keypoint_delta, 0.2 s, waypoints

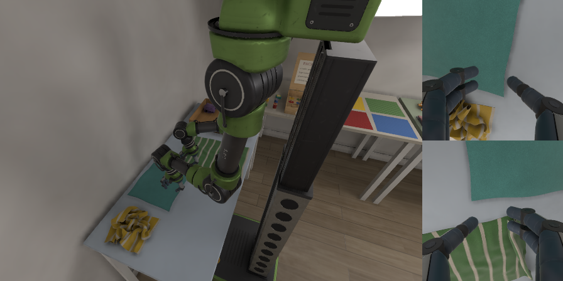R -141 873 801, -23 97 8, -91 -24 34, 41, tips 0 -30 145, 12 28 146, -12 28 147. L -204 873 627, -23 97 8, 91 25 -33, 40, tips 0 30 146, 12 -28 146, -12 -28 146. Base. Camera 1760, 0 66 75, 100 0 0

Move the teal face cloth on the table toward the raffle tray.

R500500501505501498497499501t500500500i500501500m500501500 L501500501503501498495499501t500500499i500500500m500500500 B504536501
